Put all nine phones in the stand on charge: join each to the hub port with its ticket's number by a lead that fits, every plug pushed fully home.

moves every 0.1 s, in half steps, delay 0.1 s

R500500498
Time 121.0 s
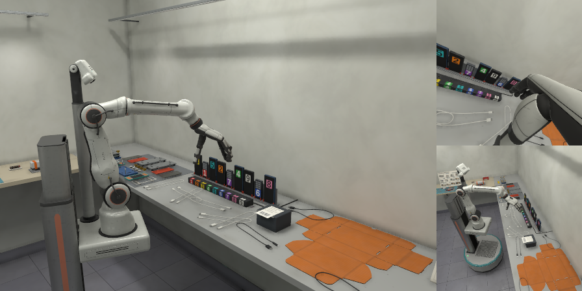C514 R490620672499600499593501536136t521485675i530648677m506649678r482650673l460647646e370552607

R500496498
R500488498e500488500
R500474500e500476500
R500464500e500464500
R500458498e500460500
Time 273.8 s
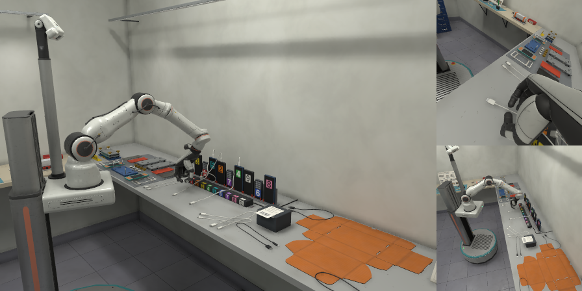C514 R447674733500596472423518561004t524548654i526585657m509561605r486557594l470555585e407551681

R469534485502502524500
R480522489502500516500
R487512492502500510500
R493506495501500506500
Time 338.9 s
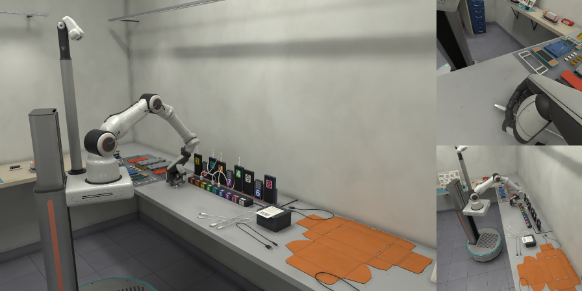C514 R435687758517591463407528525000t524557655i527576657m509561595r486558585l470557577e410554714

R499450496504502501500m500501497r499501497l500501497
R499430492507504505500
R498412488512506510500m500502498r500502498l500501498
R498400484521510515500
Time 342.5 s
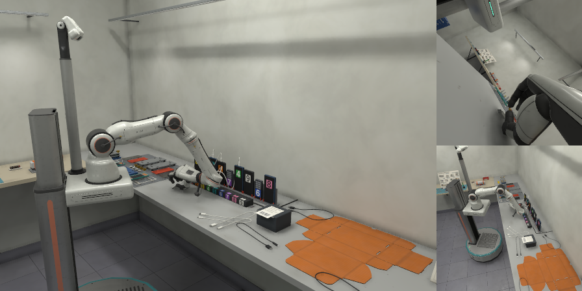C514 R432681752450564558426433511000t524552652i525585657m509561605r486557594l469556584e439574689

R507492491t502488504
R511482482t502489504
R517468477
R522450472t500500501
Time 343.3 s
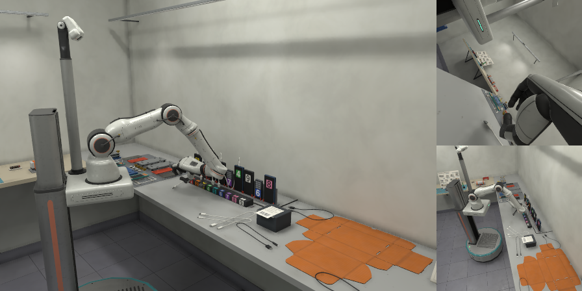C514 R439664743450564559427433511006t525546655i525585657m509561605r486557594l470556584e439563682

hold
hold
hold
hold
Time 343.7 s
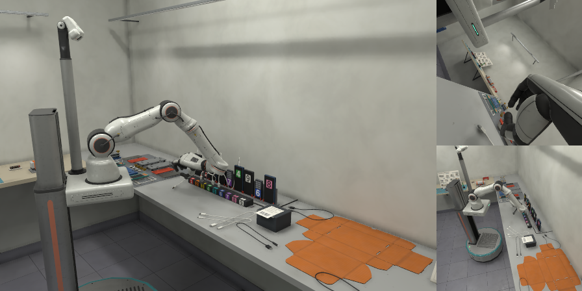C514 R440660743450564558427432510004t524548655i525585657m509561605r486557594l470556584e438559681

R498498498
hold
R498500498
hold
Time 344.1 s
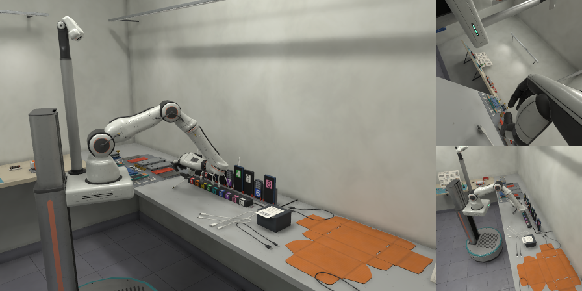C514 R440660743449563558427432510004t524548655i525585657m509561605r486557594l470556584e438559681

hold
R498494500
R498482500
R498470500496502501500
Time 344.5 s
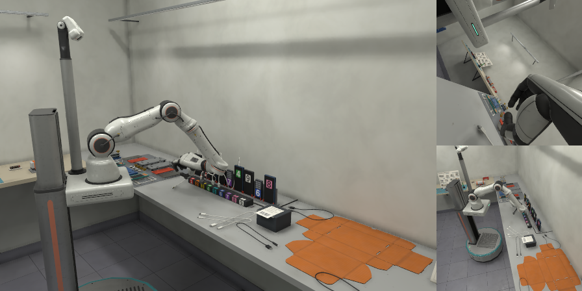C514 R439659743449563558427432510004t524548655i525585657m509561605r486557594l470556584e438559681

R498470502486508500500
R499478506474512502500
R496490511464516500500
R496502515459518496500
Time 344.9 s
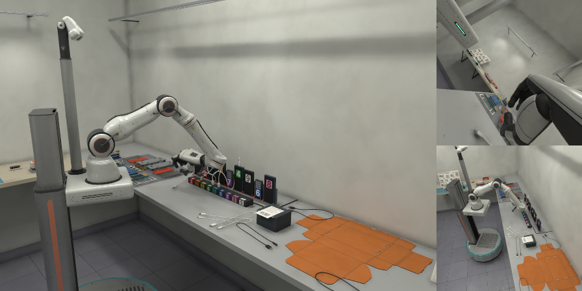C514 R439655744452571552429434525004t524548655i525585657m509561605r486557594l470556584e435552680

R495508519456516491500
R495512521453514485500
R494514525454510479500
R492516526457506472500
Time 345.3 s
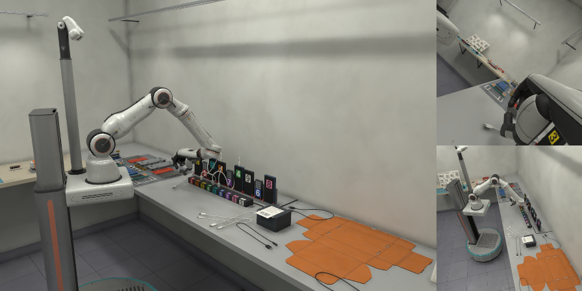C514 R439659747463588528429453553004t524548655i525585657m509561605r486557594l470556584e428543683

R490518528460502468500
R489520530462498465500
R487524532465494461500
R487524532469490458500
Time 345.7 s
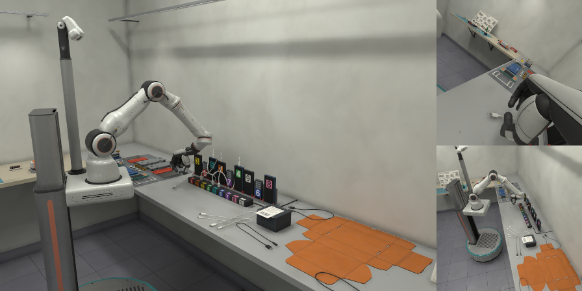C514 R438665752485599499422489562004t524548655i525585657m509561605r486557594l470556584e418536690

R486522528475488459500
R486522528480484461500
R488520524485484466500
R489516518488486474500
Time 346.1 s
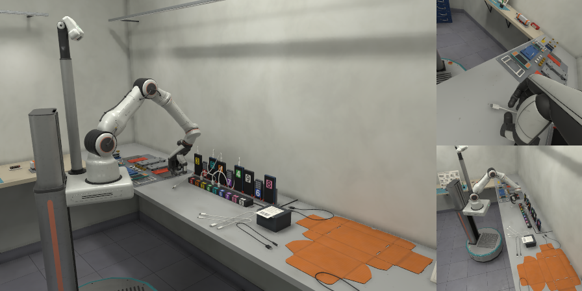C514 R438671758515597480418523553004t524548655i525585657m509561605r486557594l470556584e407533698

R493510509493488481500
R495504505496492488500
R496500503499496494500
R498500500
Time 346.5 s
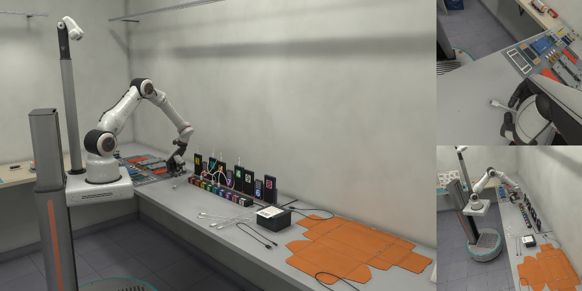C514 R437673760528593476418536545004t524548655i525585657m509561605r486557594l470556584e402533703

R498500498500498498500
hold
R498498498500500500500
R499498496
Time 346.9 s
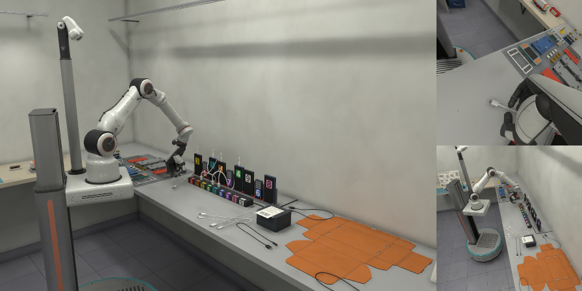C514 R437673760529593476418537544004t524548655i525585657m509561605r486557594l470556584e402533703

hold
hold
hold
R498480498
R497466496500500502500
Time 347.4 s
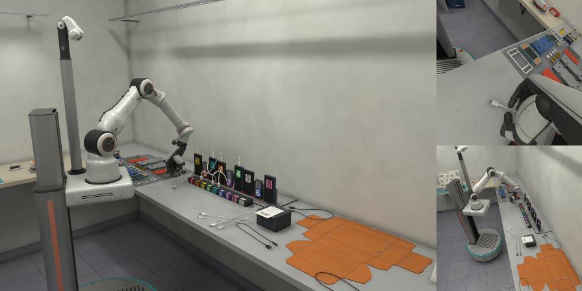C514 R437673760529593476418537544004t524548655i525585657m509561605r486557594l470556584e402533703

R497478496496498515500
R495508493492496528500
R493540491490494538500
R490556489490492542500
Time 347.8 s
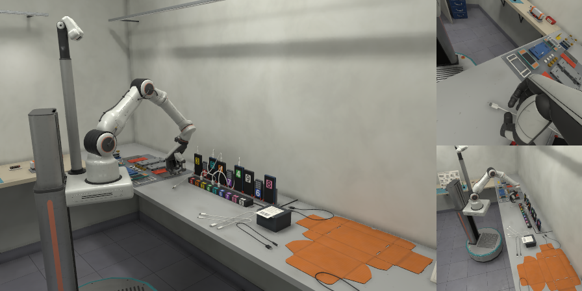C514 R436670760520595474414530542004t524548655i525585657m509561605r486557594l470556584e404535703

R491556491492488540500
R493544491495488531500
R495528493499492520500
R495516495500494512500
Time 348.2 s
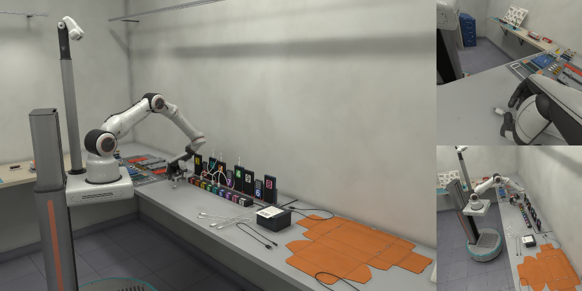C514 R433681758496595469406507533004t524548655i525585657m509561605r486557594l470556584e415554710

R497508496499496506500
R498504498501498504500
R500500498500500502500
hold
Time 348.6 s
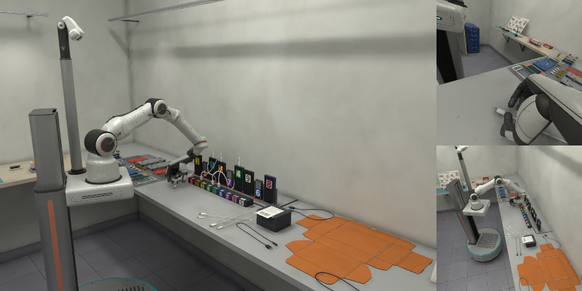C514 R432683758490595469405500530004t524548655i525585657m509561605r486557594l470556584e417560711

hold
hold
hold
R498498498501502494500
R498498498502504486500
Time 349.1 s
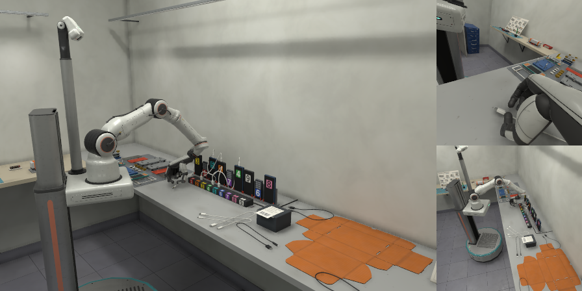C514 R432683758491595469405501531004t524548655i525585657m509561605r486557594l470556584e417560711

R498496498504504475500
R498494500505506469500
R498494500505506469500
R498496498504506473500
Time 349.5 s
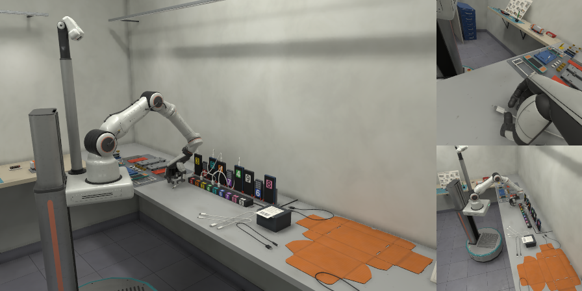C514 R433683758507595471408518535004t524548655i525585657m509561605r486557594l470556584e412550710

R498498498503504481500
R498502498
R500508498502500498500
R500512498
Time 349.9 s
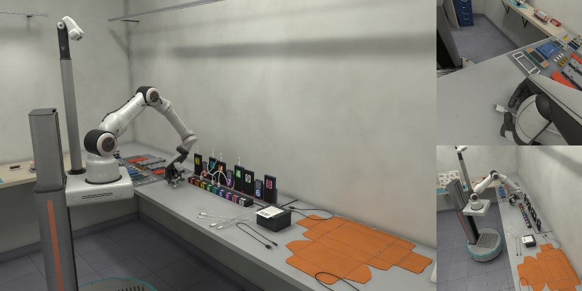C514 R433684758517594472411527538004t524548655i525585657m509561605r486557594l470556584e408544709

R500510498
R500506498
R500504498
R498502498
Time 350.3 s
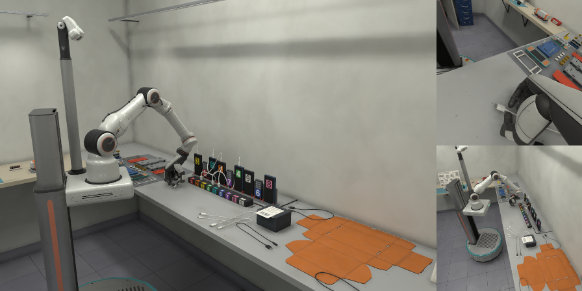C514 R433686758517595472411527538004t524548655i525585657m509561605r486557594l470556584e408545709

R498500498
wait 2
Rt500502500i500497500
Rt500503500i500495500
Rt500503500i501495500
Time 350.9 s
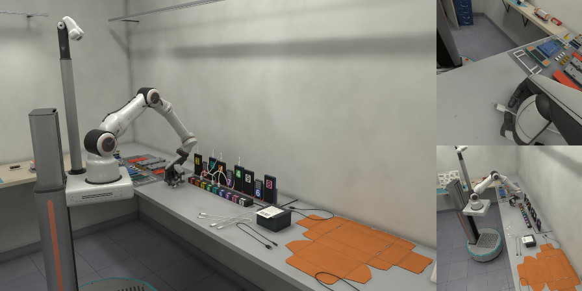C514 R433687758517595472411527538002t524549655i525584657m509561605r486557594l470556584e408545709

Rt500504500i501495500
Rt500504500i501495500
Rt500504500i501495500
Rt500504500i501495500
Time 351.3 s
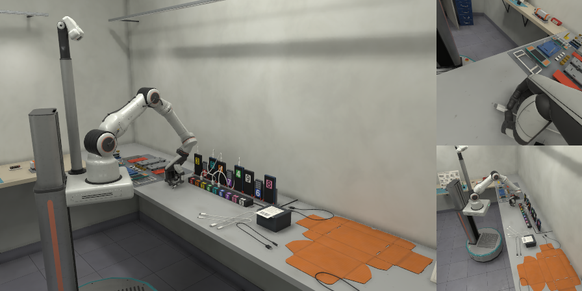C514 R433687758517595472411527538000t524554655i527578657m509561605r486557594l470556584e408545709

Rt500504500i500497500
Rt500500499i499499499
Rt500503498i500496498m500500499r500500499
Rt501506496i501493496m500500496r500500496l500500497
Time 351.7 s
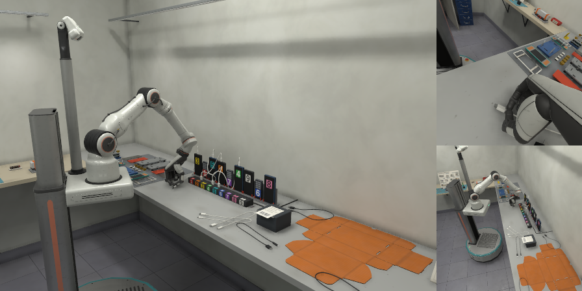C514 R433687758517595472411527538000t524556655i527575657m509561605r486557594l470556584e408545709

Rt502510496i502490495m500500495r500500496l501500496
Rt501508496i501492495m500500495r500500496
Rt501508496m500500495r500500496l501501496
Rm500500496r500500496
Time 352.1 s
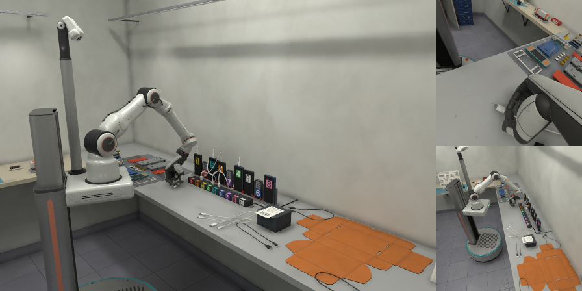C514 R433687758517595472411527538000t524557654i527573656m509562599r486557589l470556580e408545709

Rm500500497
Rt501504498i501498498m500500501r500500501l501499501
Rt500496499i499506499m500500503r500501505l500500502
Rt500492500i498511500r500500506l500499502
